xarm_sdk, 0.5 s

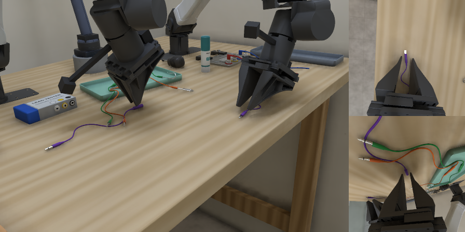R 352 -112 24, -10 49 -87, -99 2 13, 16. L 532 19 24, -1 -50 -87, -100 1 1, 23. Camera 889 -493 266, -68 62 -40, 69 73 -4
right.set_servo_cartesian([351.7, -112.0, 24.1, 171.8, 28.9, -95.3])
right.set_gripper_position(177)
left.set_servo_cartesian([531.7, 18.6, 24.2, 179.5, -29.7, -90.2])
left.set_gripper_position(257)

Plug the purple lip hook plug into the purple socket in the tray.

right.set_servo_cartesian([351.6, -112.9, 14.6, 171.5, 29.0, -96.0])
right.set_gripper_position(143)
left.set_servo_cartesian([531.5, 19.0, 14.1, 179.2, -29.8, -89.9])
